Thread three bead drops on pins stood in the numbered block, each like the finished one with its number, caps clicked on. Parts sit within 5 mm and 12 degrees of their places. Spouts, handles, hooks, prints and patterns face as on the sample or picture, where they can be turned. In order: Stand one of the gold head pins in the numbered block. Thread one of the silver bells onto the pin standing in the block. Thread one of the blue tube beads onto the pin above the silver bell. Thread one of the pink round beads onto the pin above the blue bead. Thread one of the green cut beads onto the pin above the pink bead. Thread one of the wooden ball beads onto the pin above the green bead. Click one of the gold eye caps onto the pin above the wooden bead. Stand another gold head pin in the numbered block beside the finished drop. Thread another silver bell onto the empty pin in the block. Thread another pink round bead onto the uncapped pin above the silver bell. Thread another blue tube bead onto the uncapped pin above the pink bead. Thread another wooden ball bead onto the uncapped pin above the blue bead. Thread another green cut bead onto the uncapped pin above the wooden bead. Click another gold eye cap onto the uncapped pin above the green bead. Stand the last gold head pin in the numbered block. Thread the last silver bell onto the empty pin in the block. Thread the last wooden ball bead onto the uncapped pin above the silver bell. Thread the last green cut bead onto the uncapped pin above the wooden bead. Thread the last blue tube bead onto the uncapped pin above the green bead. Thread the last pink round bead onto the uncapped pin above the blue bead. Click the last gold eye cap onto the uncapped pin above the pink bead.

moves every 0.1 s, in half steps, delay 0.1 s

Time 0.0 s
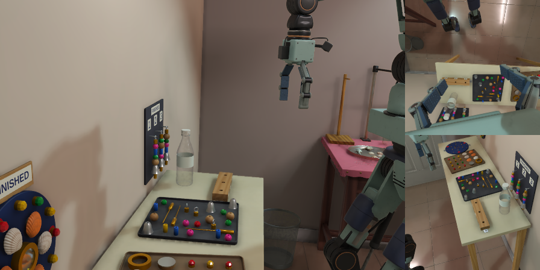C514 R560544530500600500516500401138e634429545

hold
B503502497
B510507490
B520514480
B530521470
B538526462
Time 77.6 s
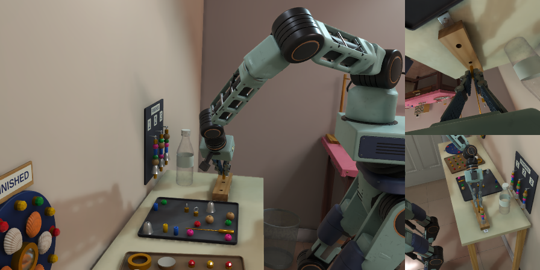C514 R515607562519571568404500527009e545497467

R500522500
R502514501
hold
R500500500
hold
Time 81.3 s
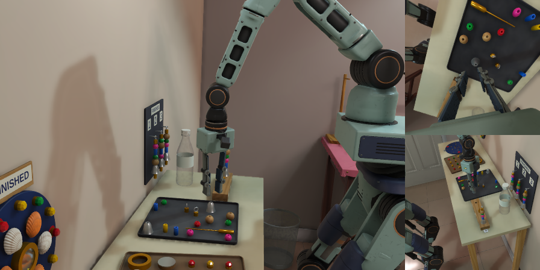C514 R505608524499600504417502444031e544459515

R497512482
hold
hold
hold
R502516501
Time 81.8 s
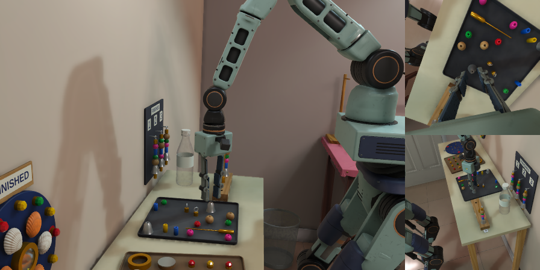C514 R504610520500600500420500441031e543461517

R502530501
R500534500
R500526500
R500516500
hold
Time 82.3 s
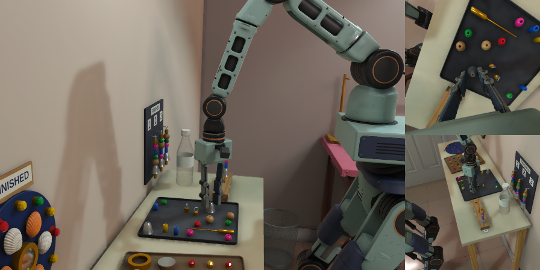C514 R504617520500600500419500441031e539466518

hold
R502500501500500500469
hold
hold
hold
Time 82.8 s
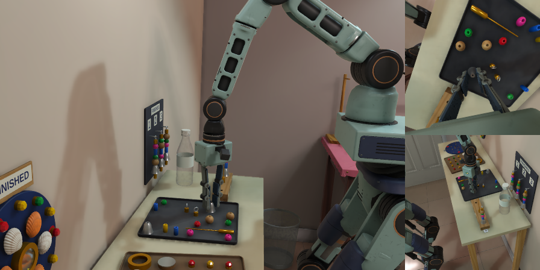C514 R504617520500600500419500441021e539466518

hold
hold
hold
hold
R499486502
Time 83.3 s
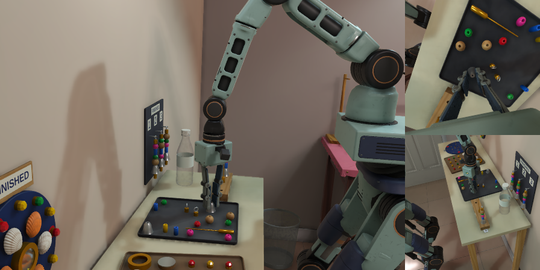C514 R504617520500600500419500441020e539466518

R500468504
R505452524500490500500
R508442545500480500500
R509442559500472500500
R509446566500466500500
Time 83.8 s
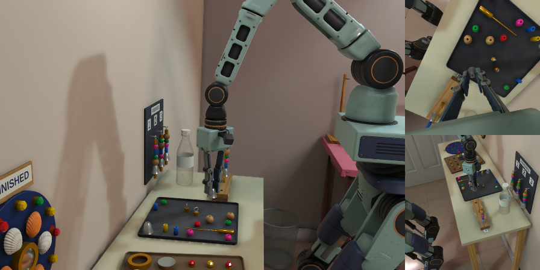C514 R505605529499600500428499431020e546457524

R510452569501464498500
R512456570501464498500
R512456570500462500500
R513456573500462500500
R511458572500464500500
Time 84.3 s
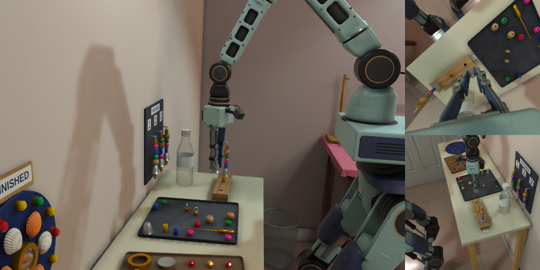C514 R509592548500600500456500410020e557449539

R509460571500464500500
R511458572501464498500
R511460567501468498500
R507470551500480500500
R506482534500492500500
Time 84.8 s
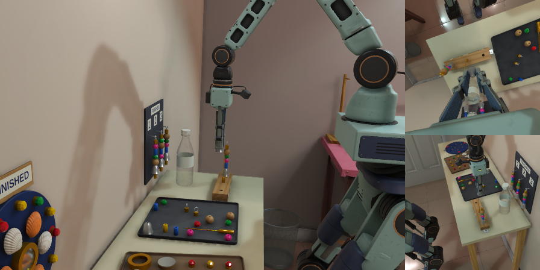C514 R512582565500600500483500402020e565445547

R501490517
hold
R500500500
hold
hold
R504502500
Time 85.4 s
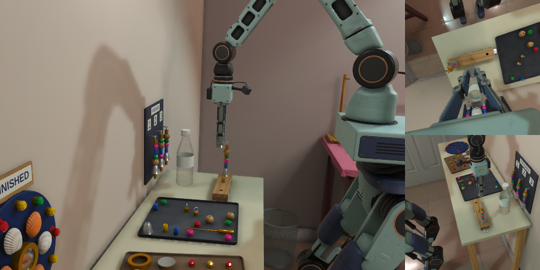C514 R512580568500600500484500401020e567444549

R510504499
R515506498
R517508499
R513510498
R510514499
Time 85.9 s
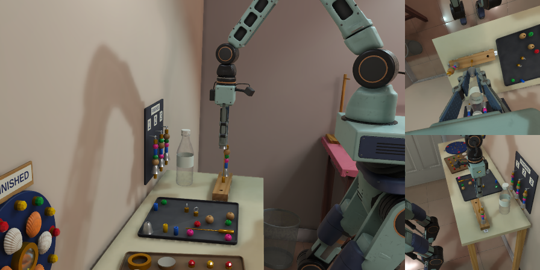C514 R515582567500600500484500401020e568444549

R505518499
R500522500
R498528499
R500534500
R500540500
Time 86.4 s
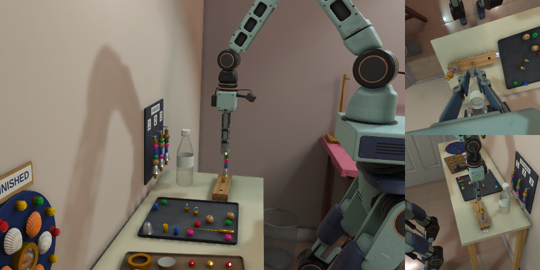C514 R516587567500600500484500401020e565446550

R502544501
R500556500
R500568500
R501572498
R503564499
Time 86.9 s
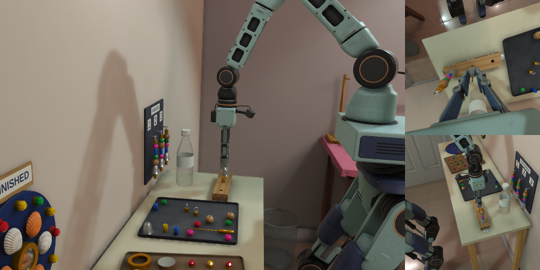C514 R516603567501600500485500401020e555457554

R502544501
R500526500499500502511
R500510500
hold
hold
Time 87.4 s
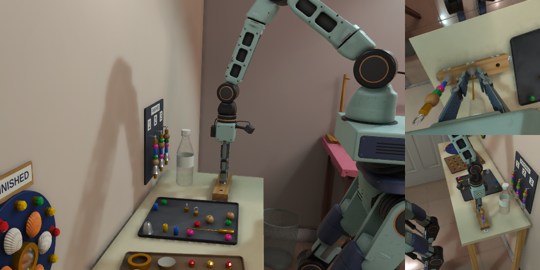C514 R517612567500600499484499401031e551462556

hold
hold
R487490502
R474480501
R458470492501502498500
R452468476501506498494
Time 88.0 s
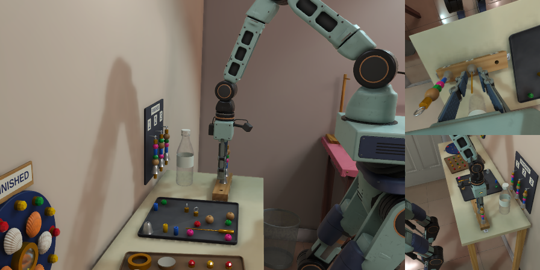C514 R514610567500600499484499401031e552461556

R455474450500518500500e490492462
R465486430500530500500e484492449
R473494421502536501500e481494438
R476498418500538500500e481496435
R483500420500538500500e484498437
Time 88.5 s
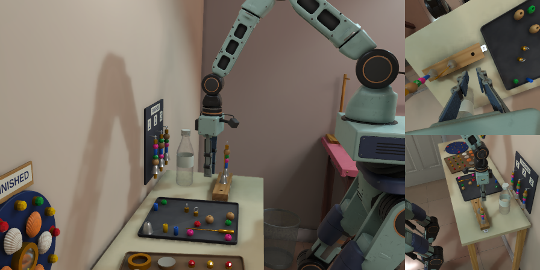C514 R503604553500600500465500406025e548459544

R485502419500538500500e487500436
R488504418500538500500
R487504420500538500500
R485502419500540500500
R485502419500538500500
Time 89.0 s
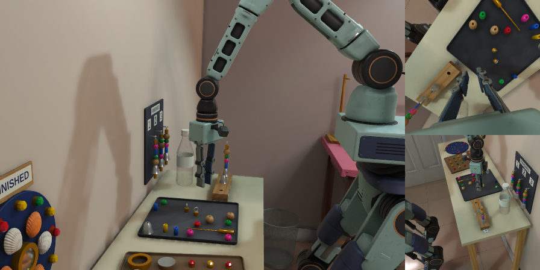C514 R498605531500600500434500425025e544460525

R485504419500538500500
R485504419500538500500
R487504420500538500500
R487504420499538502500
R487504420499538502500
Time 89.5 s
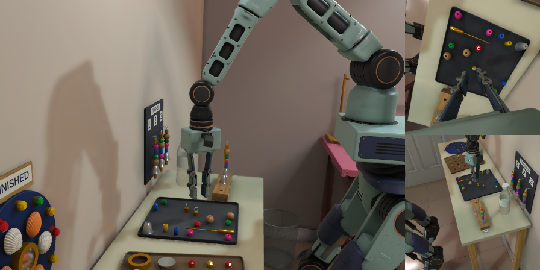C514 R494606507500600500410501457025e543463504

R485506419500538500500
R486510415500536500500
R486514417500530500500
R490516438500518500500
R492516463
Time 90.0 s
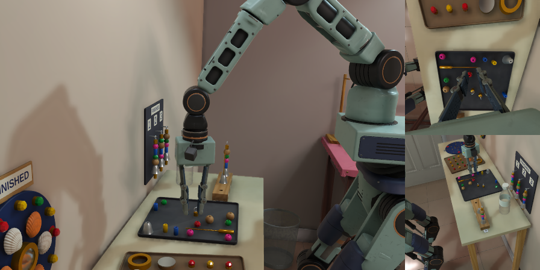C514 R490608486500600501401500486025e545469489

R496510484499502502500
R499504495
hold
hold
R499510502
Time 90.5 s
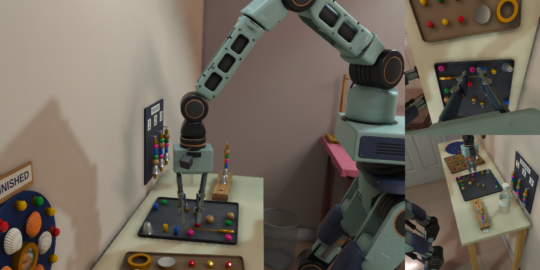C514 R489610481500600500401500489025e544471486

R500520500
R500532500
R500538500
R501534503
R500522500
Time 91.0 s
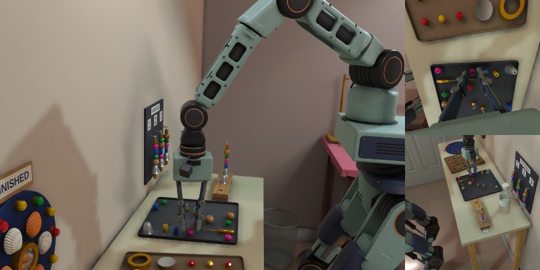C514 R489617481500600500401500489025e541477486

hold
R500502500
R500500500
R500500500498500499475
hold
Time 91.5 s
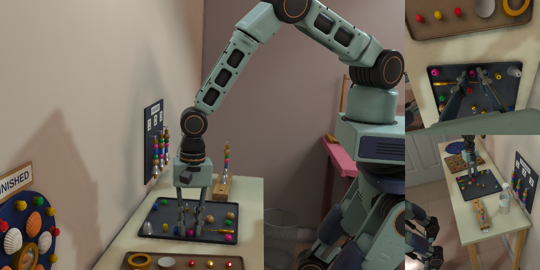C514 R489619481500600500401500489025e541478486

R500500500500500500500
hold
hold
hold
hold
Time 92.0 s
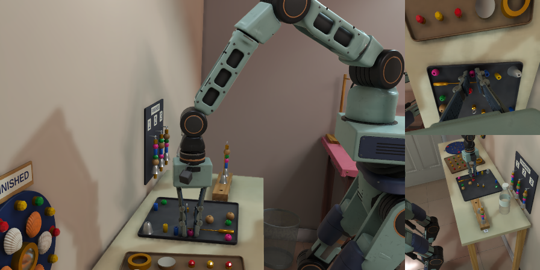C514 R489619481500600500401500489017e541478486

hold
R499486502
R501470505
R509454528500496500500
R517450554500488500500
